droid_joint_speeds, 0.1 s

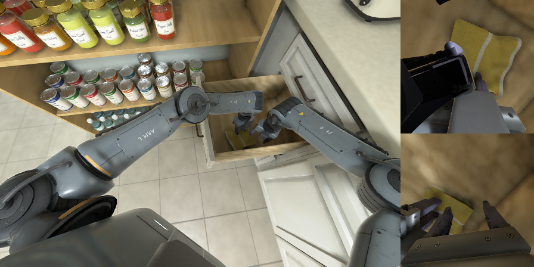R joints 96 9 -128 69 -57 18 -23, 576 -111 515, 0 0 -100, -7 -100 0, 70. L joints 84 -10 -131 38 -52 37 28, 583 -15 469, -11 -17 -98, -83 55 0, 36. Torso joints 317. Base. Head 31 69. Camera 208 29 1184, 31 19 -93, 52 -85 0

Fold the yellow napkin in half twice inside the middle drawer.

[0.00, 0.00, 0.00, 0.00, 0.00, 0.00, 0.00, 0.25, 0.04, 0.09, -0.02, 0.11, 0.03, -0.07, -0.12, 0.62, 0.000, 0.000, 0.000, 0.00, 0.00, 0.00]
